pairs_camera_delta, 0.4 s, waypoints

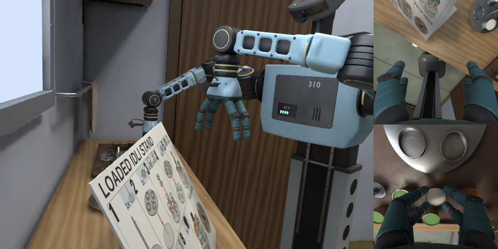R -160 112 1329, -6 98 16, -24 -17 96, 26, tips 18 -21 131, 19 21 131, -19 21 131, -19 -20 131. L 88 13 792, -6 98 17, -67 -17 72, 112, tips 19 66 131, 19 -66 131, -19 -66 131, -19 66 131. Base. Camera 386, 7 -98 -17

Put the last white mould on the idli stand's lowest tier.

R: position x=+0 y=+9 z=+2 rotation rx=+0.4 ry=+0.0 rz=+0.1 grip=-20 thumb thumb_x=+0 thumb_y=+9 thumb_z=-3 index index_x=+0 index_y=-13 index_z=-4 middle middle_x=+0 middle_y=-12 middle_z=-4 ring ring_x=+0 ring_y=+13 ring_z=-4 | L: position x=+0 y=+0 z=+0 | base forward=+0 left=+0 turn_left=+0.0
